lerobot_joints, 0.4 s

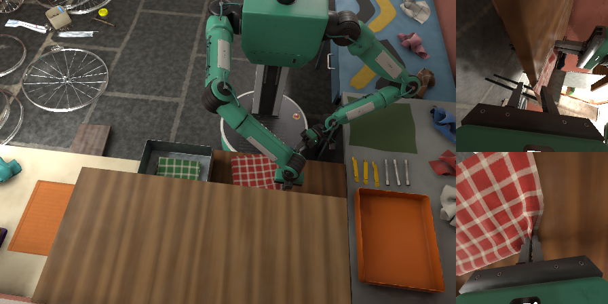R joints 91 -4 -118 65 -76 65 -114, 633 94 15, 1 0 -100, 2 100 0, 3. L joints 15 57 -60 125 -11 -19 144, 460 128 0, 65 -67 -37, 26 -27 93, 37. Torso joints 577. Base. Camera 1161 -70 1277, -46 -7 -88, -13 99 -1
{"right_j1.pos": 91.2, "right_j2.pos": -3.9, "right_j3.pos": -118.2, "right_j4.pos": 64.5, "right_j5.pos": -76.4, "right_j6.pos": 65.0, "right_j7.pos": -113.7, "right_grip.pos": 3, "left_j1.pos": 14.8, "left_j2.pos": 57.3, "left_j3.pos": -59.9, "left_j4.pos": 125.1, "left_j5.pos": -10.7, "left_j6.pos": -19.2, "left_j7.pos": 144.4, "left_grip.pos": 33, "t1.pos": 577.4, "forward.pos": 0.0, "left.pos": 0.0, "turn_left.pos": 0.0}

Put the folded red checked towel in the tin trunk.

{"right_j1.pos": 91.2, "right_j2.pos": -3.9, "right_j3.pos": -118.2, "right_j4.pos": 64.5, "right_j5.pos": -76.4, "right_j6.pos": 65.1, "right_j7.pos": -113.7, "right_grip.pos": 2, "left_j1.pos": 18.6, "left_j2.pos": 54.0, "left_j3.pos": -62.5, "left_j4.pos": 123.7, "left_j5.pos": -8.0, "left_j6.pos": -21.6, "left_j7.pos": 142.3, "left_grip.pos": 33, "t1.pos": 577.4, "forward.pos": 0.0, "left.pos": 0.0, "turn_left.pos": 0.0}
